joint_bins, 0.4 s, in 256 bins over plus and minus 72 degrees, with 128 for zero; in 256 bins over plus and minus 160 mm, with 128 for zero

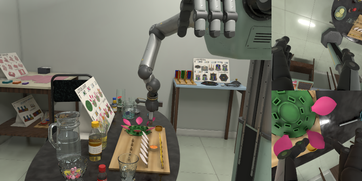R joints 64 62 -122 110 -60 -40 -113, 263 -437 73, -8 -35 -93, -28 -89 36, 36, tips 0 -28 145, 23 94 136, 0 26 146, -23 93 137. L joints 4 133 5 124 -69 40 -138, 376 414 550, 0 0 -100, 0 -100 0, 126, tips 0 76 145, 23 -74 147, 0 -74 147, -23 -74 147. Torso joints 882. Base. Camera 537 823 530, -14 -97 -22, -99 13 3

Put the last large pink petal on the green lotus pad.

127 124 129 123 126 131 130 43 128 128 128 128 128 128 128 128 128 128 128 128 128 128 128 128 128 128 128 255 128 128 128 128 128 128 128 128 128 128 128 128 128 128 128 128
